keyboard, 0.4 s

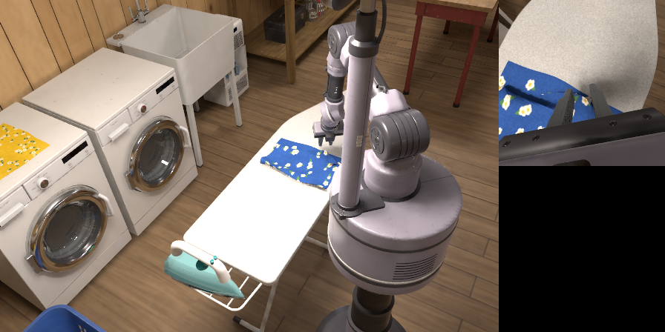R 205 1198 1386, -2 91 42, 100 -1 6, 30. Camera 2137, -6 68 73, 100 8 0

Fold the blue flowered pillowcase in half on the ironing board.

> a64 f9 w27 e5 x30
